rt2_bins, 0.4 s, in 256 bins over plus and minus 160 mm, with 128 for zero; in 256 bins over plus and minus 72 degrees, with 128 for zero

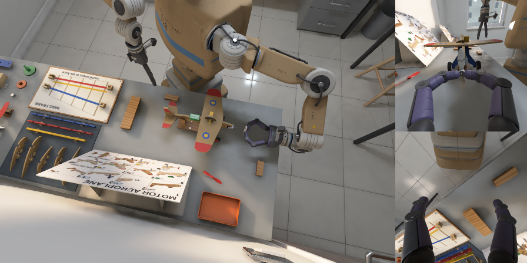R 283 28 102, 0 0 -100, 0 100 0, 126, tips 0 -74 146, 0 74 147. L 112 491 75, 65 -76 -3, -76 -65 -1, 6, tips 0 13 130, 0 -10 131. Base. Camera 444 617 880, -21 -28 -94, -80 60 0

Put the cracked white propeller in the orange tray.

0 128 128 128 128 128 128 0 128 128 128 128 128 128 166 184 134 171 139 122 255 128 129 128 128 126 129 128 128 128
